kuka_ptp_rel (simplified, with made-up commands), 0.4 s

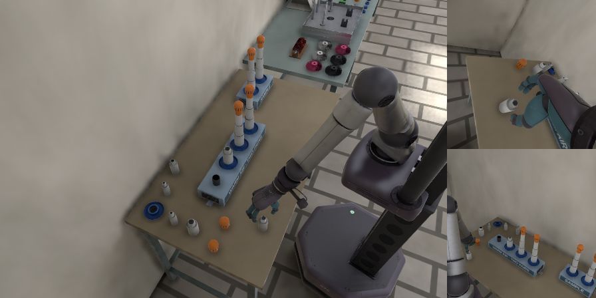R joints -69 38 -12 118 -21 -14 27, 297 409 852, 0 0 -100, 54 84 0, 58, tips 15 10 124, 24 83 125, 6 83 125, -10 40 66, -21 39 59. Torso joints 687. Base. Camera 15 886 1884, 44 -47 -77, -77 -64 -6

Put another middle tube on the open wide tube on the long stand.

PTP_REL {A1 -1.04, A2 3.59, A3 -1.02, A4 -0.61, A5 1.63, A6 -2.86, A7 -0.48}
GRIP(47.1)
SET_thumb({thumb_x -0.1, thumb_y 6.3, thumb_z -0.2})
SET_index({index_x 0.0, index_y -5.1, index_z 0.0})
SET_middle({middle_x -0.1, middle_y -5.3, middle_z -0.2})
